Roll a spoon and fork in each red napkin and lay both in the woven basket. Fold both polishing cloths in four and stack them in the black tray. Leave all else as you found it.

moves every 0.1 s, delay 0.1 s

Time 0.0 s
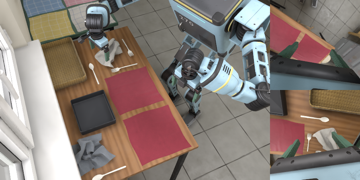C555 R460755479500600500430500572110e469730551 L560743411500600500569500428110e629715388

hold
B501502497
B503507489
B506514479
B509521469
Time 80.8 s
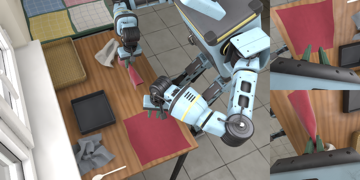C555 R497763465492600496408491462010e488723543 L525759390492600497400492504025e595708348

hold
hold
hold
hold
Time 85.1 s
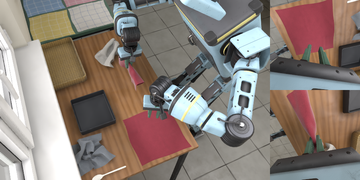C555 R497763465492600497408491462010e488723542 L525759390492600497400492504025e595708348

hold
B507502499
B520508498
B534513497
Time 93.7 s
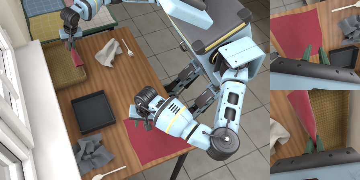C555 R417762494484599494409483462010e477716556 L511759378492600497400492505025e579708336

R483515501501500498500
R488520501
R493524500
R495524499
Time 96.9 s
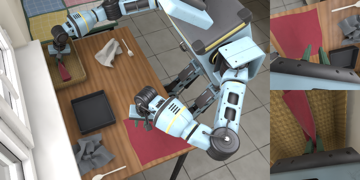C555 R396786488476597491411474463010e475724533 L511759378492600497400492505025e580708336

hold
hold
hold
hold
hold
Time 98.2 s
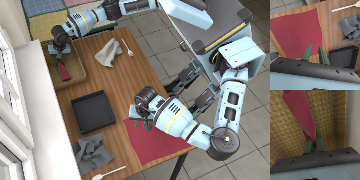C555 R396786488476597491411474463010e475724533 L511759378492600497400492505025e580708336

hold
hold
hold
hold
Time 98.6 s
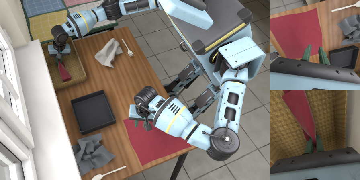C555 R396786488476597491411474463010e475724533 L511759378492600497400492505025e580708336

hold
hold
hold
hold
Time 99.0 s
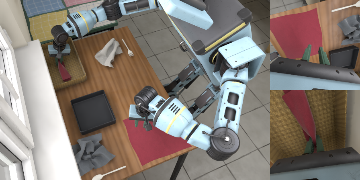C555 R396786488476597491411474463010e475724533 L511759378492600497400492505025e580708336

hold
hold
hold
hold
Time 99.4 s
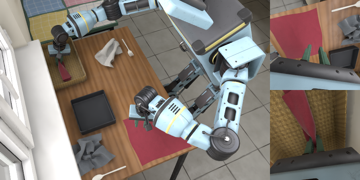C555 R396786488476597491411474463010e475724533 L511759378492600497400492505025e580708336

hold
hold
hold
hold
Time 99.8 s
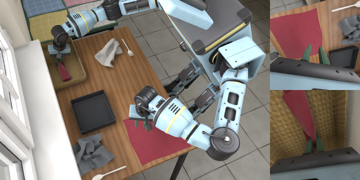C555 R396786488476597491411474463010e475724533 L511759378492600497400492505025e580708336

hold
hold
R497499499499500502500
R493498498498500504500
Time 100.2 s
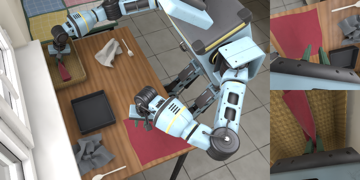C555 R396786488476597491411474463010e475724533 L511759378492600497400492505025e580708336

R491498497498500505500
R491498496498499505500e499497500
R493499496498499504500
R495500498498500503500
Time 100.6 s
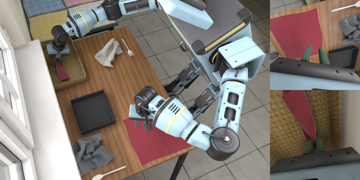C555 R393786487470595488413467463010e475724533 L511759378492600497400492505025e580708336

R498501499
R499500500
R499500500500500501500
hold
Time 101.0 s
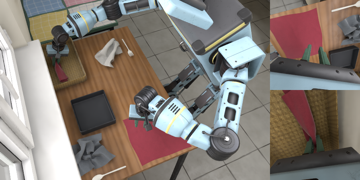C555 R391786486467593486414464464010e475724534 L511759378492600497400492505025e580708336

R500500500
hold
R500500500500500500532
hold
hold
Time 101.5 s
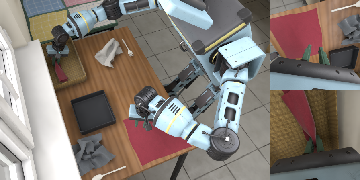C555 R391786486467593486414464464015e475724534 L511759378492600497400492505025e580708336

hold
hold
hold
hold
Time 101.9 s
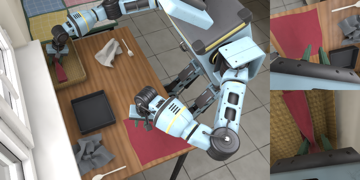C555 R391784486466593486414463464041e475724534 L511759378492600497400492505025e580708336

hold
hold
R502498501 L498500498500502500500
R504490502500500499503 L497500496500505500500
R507479503 L495500493499508500500
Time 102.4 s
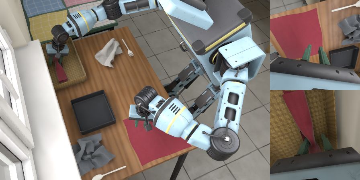C555 R391784486467593486414464464042e475724534 L511759378492600497401492506025e580708336

R511473505 L494501489499510500500
R515473506501500499500 L493502486499512500500
R519475508502500497496 L491503482499514500500
R526476510502500495500 L489504477498516500500
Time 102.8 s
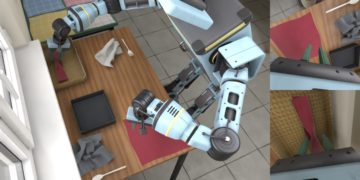C555 R395774488467593486414464464044e475721543 L508760373492600497402492521025e580708336

R533477512502500494496 L488505473498517500500
R538481514502500494500e507490531 L487506472498517501500
R540486515502500494500 L486506473498517501500
R542493516502500494500 L486507476498515501500
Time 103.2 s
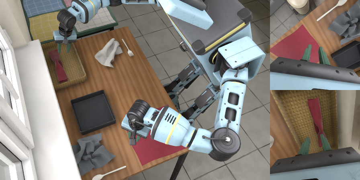C555 R408764493473596489412471463036e477717555 L503762362491600497411493544025e581709335

R543499516502499494497 L485508478498513500500
R545502517502499494500 L485507481498512500500
R546502517502500495500 L485507482498512501500
R548502518502500495500 L485507482498511501500
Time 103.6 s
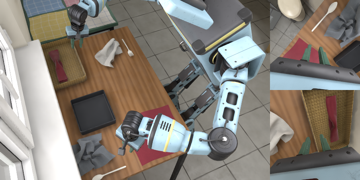C555 R426763500480598492410479462033e483716568 L497765353490599496422495562025e578710336

R550503518502500495497e517495529 L485507482498511501500
R551504518502500495500e518493528 L484508483498511501500e489499504
R551504518502500495500 L484509483498511500500
R550505517502500495500 L485508485498511501500
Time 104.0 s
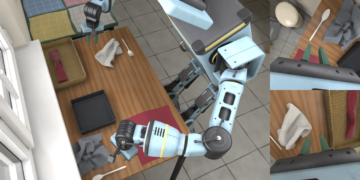C555 R447764508486599495409485462030e490714581 L491768345489599495433496574025e574710338

R548506517502500495497 L487510486498512501500
R547506517502500494500 L487510486498512501500
R545507516501500495500 L487511488498511500500
R542509515501500495500 L488512490499510500500
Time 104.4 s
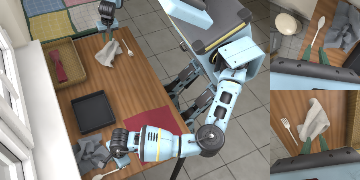C555 R467766516492600497408492461027e498712591 L485772339488599495447498585025e569712340

R538512514501500495497 L489512492499508501500
R534522513501500496500 L491515492499506501500
R532532512501500497500 L492517494499504500500
R525532509501500498500 L494515495499503500500
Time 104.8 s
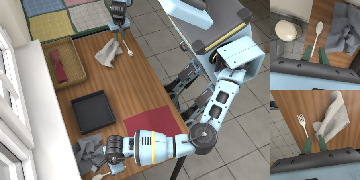C555 R484772522498600499408497462024e506710598 L480778335487599495459499591025e564714343

R517525506 L495511498
R509514503 L498506498
R503504501 L499502499
hold
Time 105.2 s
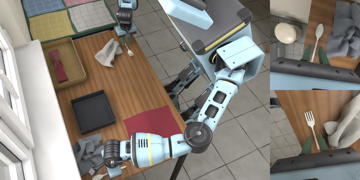C555 R492783525499600500408499461024e509712600 L478783334487599495461500592025e562717345

hold
hold
hold
R500503500 L501503501500500499500
R499507500 L501507502
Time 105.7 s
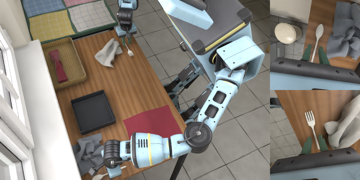C555 R492783525499600500408499461024e509712600 L478783334487599495461500592025e562717345

R499510500500499499500 L500510503501500498500
R499511500 L500511502
R499510500 L501511502501500498500
R499508500 L501509502
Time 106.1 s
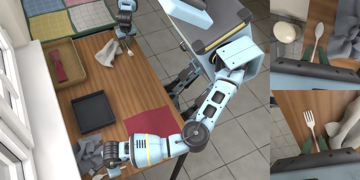C555 R492787525500600500408500461024e509713599 L479787335489599496461500592025e560718346

hold
hold
L500500500
R500500500
R500500500500500500496 L500500500500500500496
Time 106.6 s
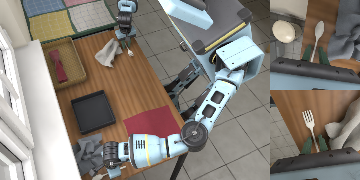C555 R491789525500600500408500461024e508714599 L479789335490599496461500592025e559720347

hold
R500500500500500500496 L500500500500500500496
hold
R500500500500500500496 L500500500500500500496
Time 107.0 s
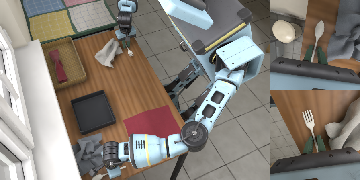C555 R491789525500600500408500461016e508714599 L479789335490599496461500592018e560720347

hold
R500500500500500500497 L500500500500500500496
hold
R500500500500500500497 L500500500500500500497
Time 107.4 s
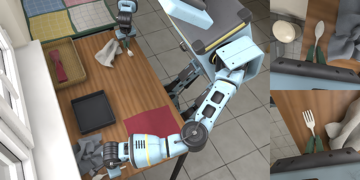C555 R491789525500600500408500461008e508714599 L479789335490599496461500592010e560720347

hold
L500500500500500500497
hold
hold
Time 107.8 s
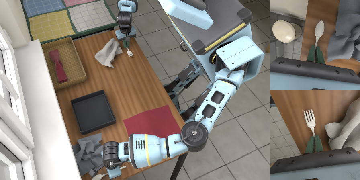C555 R491789525500600500408500461005e508714599 L479789335490599496461500592005e560720347

R500500500500500500506 L500500500500500500506
hold
hold
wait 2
R500489500 L502490501500499500500
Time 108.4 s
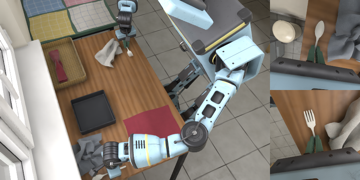C555 R491789525500600500408500461006e508714599 L479789335490599496461500592006e560720347

R500478499 L504479502500498500500
R501470499 L506471502500496500500e508484491
R502469498 L508471504500494500500e508484491
R500475495 L509477506500490499500e509488493
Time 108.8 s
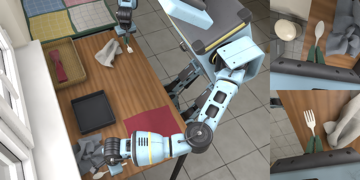C555 R492779525500600500408500461006e509711600 L480780336490599495457500590006e562716345

R499484492 L509486508501485499500e509492494
R497490487e486503490 L509492510501483499500e509495495
R495491482 L509492512500483500500e506498496
R493491478 L510493514500483500500e507497496
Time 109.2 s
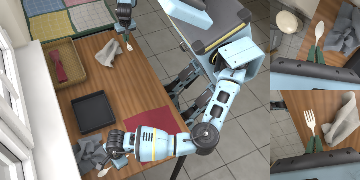C555 R491772520500600500408500461006e506711598 L484774340492599494438500579006e566712342

R492493476 L510495515500483499500e506498497
R490495473 L509495517500482499500
R489496471 L509496518500482500500
R489497470 L509498517500483500500
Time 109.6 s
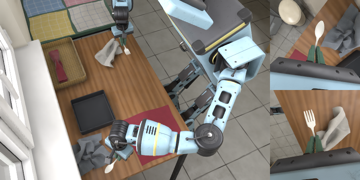C555 R487769509500600500408500461006e496714588 L488771347494599491420500560006e568711340

R490497471500501501500 L508498517501483499500
R490498472 L508499517501483499500
R490499473 L507499518500483500500
R491501473 L507500517500483500500
